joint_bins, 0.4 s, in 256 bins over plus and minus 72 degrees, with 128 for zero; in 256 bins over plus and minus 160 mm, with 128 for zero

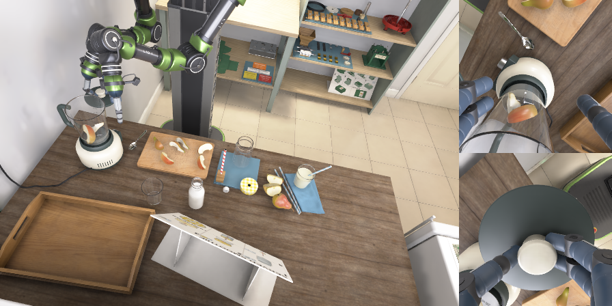R joints 10 -20 138 -13 -80 -162, 365 -296 183, 0 0 -100, -86 50 0, 23, tips 0 -21 144, 12 19 146, -12 20 146. L joints -45 30 92 -37 -104 -119, 521 -139 268, 1 -7 -100, 87 50 -3, 89, tips 0 54 145, 12 -53 147, -12 -53 147. Torso joints 666. Base. Camera 1220 289 1010, -63 0 -78, -15 98 12

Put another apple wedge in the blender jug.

128 128 128 128 128 128 16 128 128 128 128 128 128 128 128 128 138 114 124 125 130 149 182 128 128 128 128 128 128 128 128 128 128 128 128 128
